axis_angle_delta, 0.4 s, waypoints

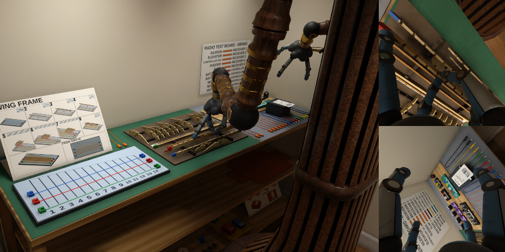R 485 -593 1092, 49 -41 -77, 12 90 -41, 195, tips 0 -110 179, 109 0 179, 0 109 179, -109 0 179. L 509 -17 818, 0 0 -100, -100 0 0, 0, tips 0 10 178, 138 0 164, 0 -9 178, -138 0 164. Base. Camera -478 1077 1483, 67 -62 -40, -66 -75 5

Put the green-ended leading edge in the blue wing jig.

right position: 0.0 0.0 0.0; thumb: 0.0 0.0 0.0; index: 0.0 0.0 0.0; middle: 0.0 0.0 0.0; ring: 0.0 0.0 0.0
left position: 0.2 0.1 -1.0; thumb: 0.0 -3.0 -2.3; index: -0.7 0.0 0.5; middle: 0.0 4.1 -3.6; ring: 0.7 0.0 0.5
base: 0.0 0.0 0.0
